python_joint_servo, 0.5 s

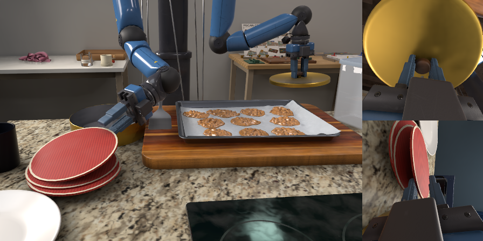R joints -22 16 65 -69 -68 0, 634 -204 91, 62 -69 -38, 25 -28 93, 27. L joints 69 -11 127 0 -110 -65, 185 490 116, 3 10 -99, 7 -99 -9, 30. Torso joints 845. Base. Camera 1324 -80 369, -93 8 -36, 8 100 0
right.servo_j([-0.377, 0.285, 1.140, -1.213, -1.186, 0.008])
right.gripper.move(0.027)
left.servo_j([1.201, -0.187, 2.212, -0.004, -1.925, -1.134])
left.gripper.move(0.030)
torso.move(0.845)
base.move(0.000, 0.000, 0.000)

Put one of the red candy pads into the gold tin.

right.servo_j([-0.389, 0.283, 1.130, -1.294, -1.196, 0.049])
right.gripper.move(0.000)
left.servo_j([1.201, -0.186, 2.213, -0.004, -1.925, -1.134])
left.gripper.move(0.000)
